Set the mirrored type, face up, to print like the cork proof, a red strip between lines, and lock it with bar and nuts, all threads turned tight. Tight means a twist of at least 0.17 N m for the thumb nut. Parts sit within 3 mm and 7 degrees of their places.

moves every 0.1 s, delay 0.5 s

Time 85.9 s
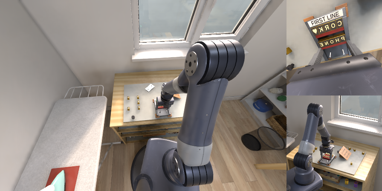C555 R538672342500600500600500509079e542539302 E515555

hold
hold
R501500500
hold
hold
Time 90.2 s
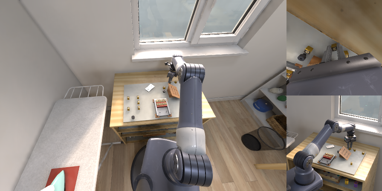C555 R564674412500600499557501582019e555581335 E515555

R497455492500506500500
R494450483500515500500
R487468467500531500500
R480491452500546500500
R476505444499553500500
R476508443499554500500
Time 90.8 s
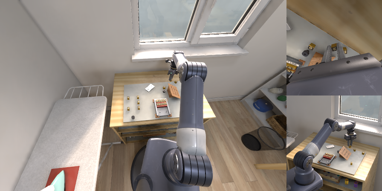C555 R563663411500600500559500581019e555572331 E515555

R476510444499554500500
R477510443499555500500
R477510443499555500500
R476510444500554500500
R476510444500554500500
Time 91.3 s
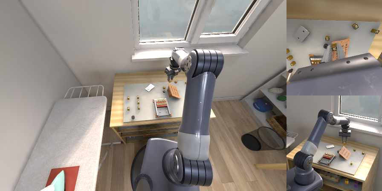C555 R554654390500600500598500521019e549550315 E515555

R478509446500552501500
R482507456500543501500
R486506466499534500500
R492504478499522500500
R496502487500513500500
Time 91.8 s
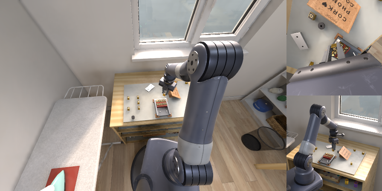C555 R541660360501600500569500428019e543538300 E515555

R498501494500506501500
hold
hold
R501499499
R501500499
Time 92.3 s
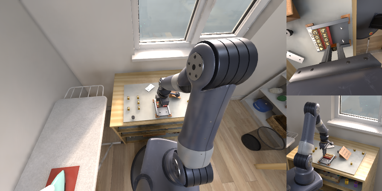C555 R533663341500600500513500401019e540534294 E515555

R501505499
R500510499
R500512500
R500511500
R499509500
R498507500
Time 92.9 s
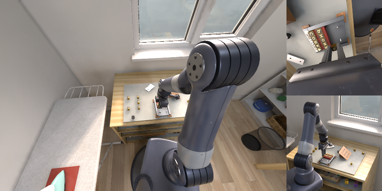C555 R532664341500600500510500400019e539535294 E515555

R498505500
R499503500500500500510
R500501499500500500504
R500500500
hold
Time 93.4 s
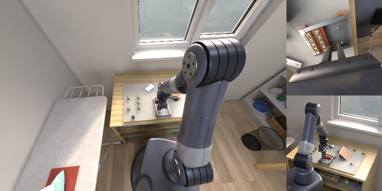C555 R532670341500600500510500400019e538537299 E515555

hold
hold
hold
hold
R500496499
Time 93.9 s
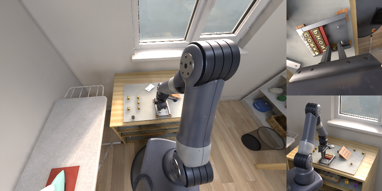C555 R531671341500600500510500400023e538538300 E515555

R501490500
R504480504500499500500
R509473512500497500500
R519477528500492500500
R529486543500487500507
R536494552500485500500
R537498554500484500500
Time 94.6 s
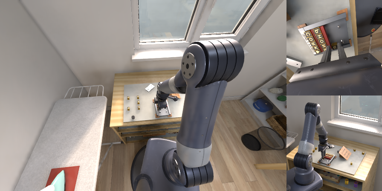C555 R532666341500600500510500401023e539536297 E515555

R537500554501484500500
R536500553501485500500
R536500553501485500500
R536500553500484499500
R537500554501484499500
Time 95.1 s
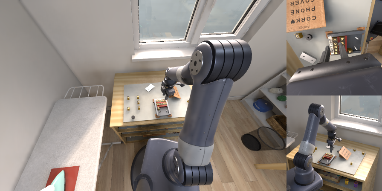C555 R547659364500600499533499405030e546541305 E515555

R535501552501485500500
R531511546501486500500
R526522538501489500500
R515524523501494500500
R506519509
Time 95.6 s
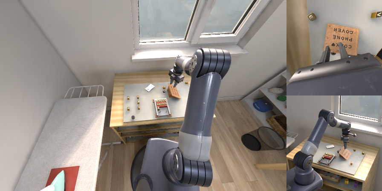C555 R567660394500600499559499419030e556558322 E515555

R501510502501499499500
hold
hold
hold
hold
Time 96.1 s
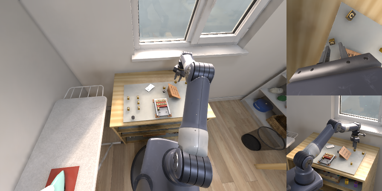C555 R578670410500600499571500430030e562579333 E515555

R500501501
R501504503
R502506504
R503506504
R502505502
R500503500500500500482
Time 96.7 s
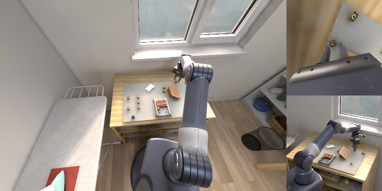C555 R578671411500600500572499430030e562579334 E515555

hold
R500500499
hold
hold
R501495499
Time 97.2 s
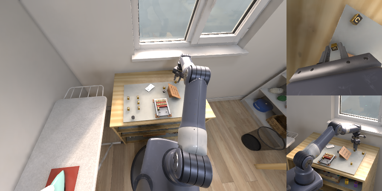C555 R579674412500600499571499430030e563584335 E515555

R500488499501500500491
R500475499501501500500
R497465495
R489461480500505500500
R479465463500510500500
R472477450500514500500
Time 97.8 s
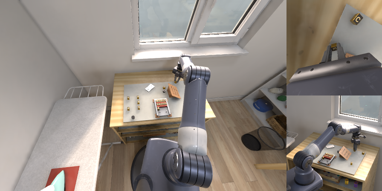C555 R579673412500600499571499430019e563582335 E515555

R468492443499516501500
R466499441499516501500
R466500441499516500500
R466500440499516500500
R466500440499516500500
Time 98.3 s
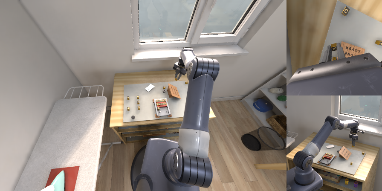C555 R572656402501600501564500423019e558560323 E515555

R467499440499516501500
R467500441500516501500
R469506445500515500500
R473514452499513500500
R483518469499509501500
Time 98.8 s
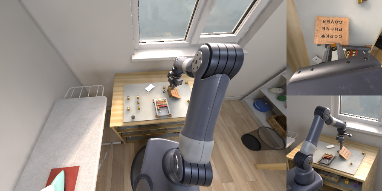C555 R554655371501600500537500407019e548540304 E515555

R493518486
R498511496
R500504499500500500500
hold
hold
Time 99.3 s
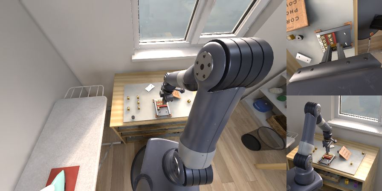C555 R537659343501600500511500401019e542533292 E515555

R500505500
R500511500
R500513499
R499512499
R498510500
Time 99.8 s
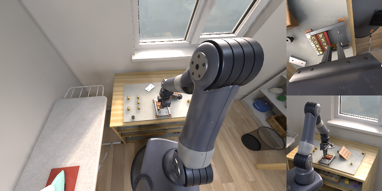C555 R536663341500600500510500400019e541534294 E515555

R498507500
R499503500
R500502500500500500510
R500501500500500500504
hold
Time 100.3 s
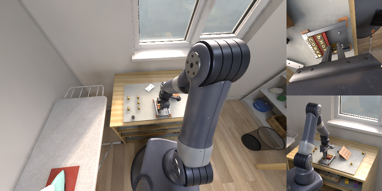C555 R536670341500600500510500400019e540537299 E515555

hold
hold
hold
hold
R500496499
